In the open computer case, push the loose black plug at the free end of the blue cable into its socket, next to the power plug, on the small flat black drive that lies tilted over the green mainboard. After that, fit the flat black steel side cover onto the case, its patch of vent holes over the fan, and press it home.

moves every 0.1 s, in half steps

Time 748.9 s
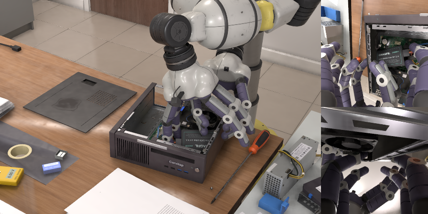C534 R542707538479550416597505478038t529468734i529532734m471532734r471468734e493633700 L537711532535593489415537538202t529616734i529385734m471385735r471615734e605637606

R501502502
hold
hold
R500502500 L507500496
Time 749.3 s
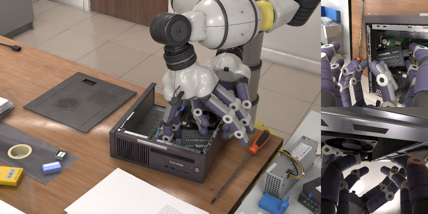C534 R542708538479550416597505478038t529468734i529532734m471532734r471468734e493633700 L537711532535593489415537538202t529616735i529385734m471385735r471615734e605637606

hold
R501502502
hold
R501504502 L506500498t499489503
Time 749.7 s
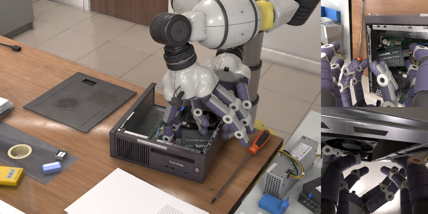C534 R542708538479550416598505478038t529468734i529532734m471532734r471468734e493633700 L537711532536593489415537538202t529616735i529385734m471385735r471615734e605636606

hold
hold
hold
R500502500t501500500
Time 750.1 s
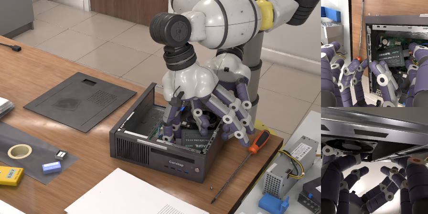C534 R542708538479550416598506479038t529468734i529532734m471532734r471468734e493633700 L537711532536593489415537538202t529615735i529385734m471385735r471615734e605636606

R500500500 L504500499
Lt500490502
R500500500 L503498500
L502498499
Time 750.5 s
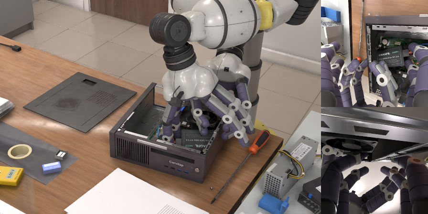C534 R542708538479550416598506479038t530468734i529532734m471532734r471468734e493633700 L537711532536593489415537538202t530614735i529385734m471385735r471615734e604636607

R500498500 L502500499
Rt501499500 L500498500
L498496501t499493502
R500500500 L496496501499502498500
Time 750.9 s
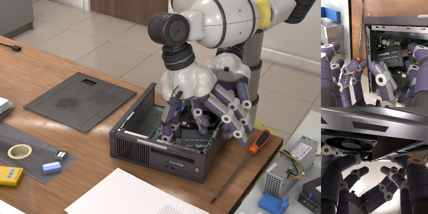C534 R542707538479550416598505479039t530467734i529532734m471532734r471468734e493633700 L536710532536593489415537538202t530612735i529385734m471385735r471615734e603635608

L494496502t499495502
Rt499500500 L494496502t499496502
R500500500 L491496502t499499501
L493498504t499501500
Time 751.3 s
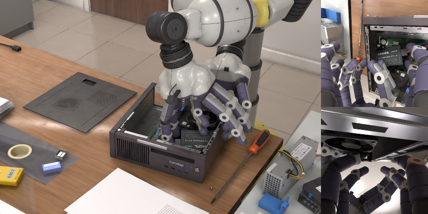C534 R542708538479550416597505478039t530467734i529532734m471532734r471468734e493633700 L535709532536592489416538538198t529608737i529385734m471385735r471615734e601634609

L493498504t500504499
R502500499 L493500504t501506498
L493500504t501507498
Lt501505498
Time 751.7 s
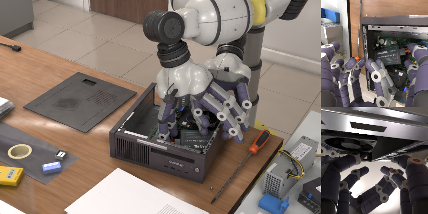C534 R542708538479550416597505478039t529467734i529532734m471532734r471468734e494633700 L533709533537592489416538539202t529613735i529385734m471385735r471615734e599634610

L498502501t500504498
L498504501t500504498
L498506501
L500506500
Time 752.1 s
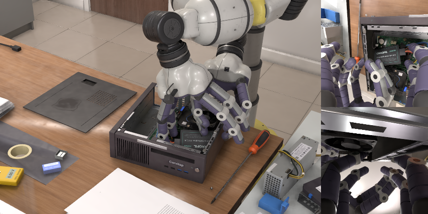C534 R542707538479550416597505478039t529467734i529532734m471532734r471468734e493633700 L533710533537592489416538539202t529615734i529385734m471384735r471615734e599634610

L500508500
Rt500501500 Lt501504499
Rm500501500 L498508501
hold
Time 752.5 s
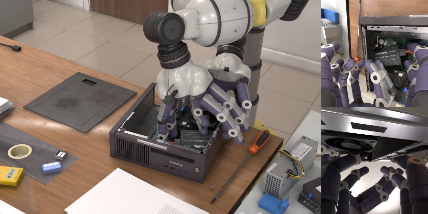C534 R542707538479550416598505478038t529468734i529532734m471532734r471468734e493633700 L533710533536593489416538539202t530616734i529385734m471384734r471615734e599634610

L500506500
hold
R500500500 L502504499
L500504500
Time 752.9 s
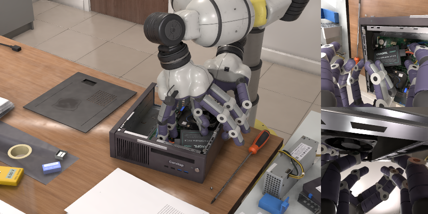C534 R542707538479550416598505478038t529468734i529532734m471532734r471468734e493633700 L533711532536593489416537539202t530617734i529385734m471384734r471615734e600634610

Lt499501500
hold
hold
hold
